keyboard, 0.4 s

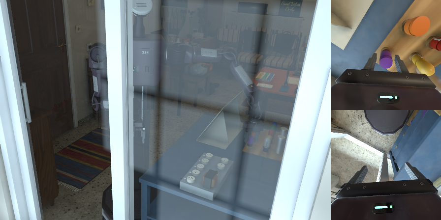R -149 834 1468, 0 100 0, 99 0 11, 110. L 541 905 1644, 0 100 0, 99 0 11, 52. Base. Camera 961, 1 40 91, 100 -3 0

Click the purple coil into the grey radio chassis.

L> x40
